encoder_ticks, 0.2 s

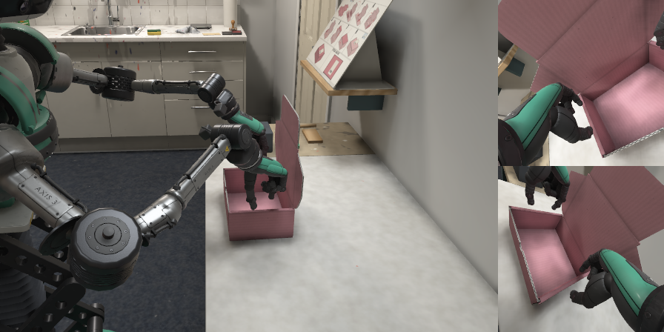R joints 54 41 -50 102 49 -67 19, 560 -117 912, 3 2 -100, 88 47 3, 27, tips 15 18 124, 15 77 126, 7 44 74, -10 41 65, -22 40 58. L joints 68 36 -65 93 45 -70 41, 598 107 915, 0 1 -100, -98 20 0, 32, tips 15 -14 125, 15 -77 126, 6 -44 74, -10 -40 66, -21 -39 59. Torso joints 262. Base. Camera 279 -937 1415, 26 86 -43, 96 -28 1
2661,2517,1482,3208,2610,1285,2266,27,15,18,124,15,77,126,7,44,74,-10,41,65,-22,40,58,2826,2463,1307,3104,2555,1255,2517,32,15,-14,125,15,-77,126,6,-44,74,-10,-40,66,-21,-39,59,262,0,0,2048

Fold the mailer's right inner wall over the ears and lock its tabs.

2667,2494,1461,3233,2490,1213,2462,30,15,16,124,15,78,125,7,44,74,-10,40,66,-21,40,59,2825,2462,1306,3102,2553,1256,2518,32,15,-14,125,15,-79,126,6,-43,74,-10,-40,66,-21,-39,60,263,0,0,2048
